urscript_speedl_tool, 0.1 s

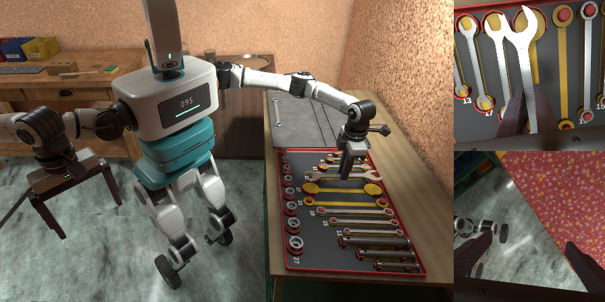R -359 529 432, 0 100 0, -74 0 -68, 128. L 373 708 724, 0 100 1, -4 1 -100, 16. Base. Camera 787, -3 63 78, 100 5 0

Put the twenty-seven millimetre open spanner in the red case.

speedl(in_tool([0.000, 0.000, 0.000, 0.00, 0.00, 0.00]), a=5) # right
rq_move(0) # right
speedl(in_tool([0.009, 0.021, 0.072, 0.01, -0.01, 0.09]), a=5) # left
rq_move(254) # left
set_base([0.000, 0.000, 0.00])
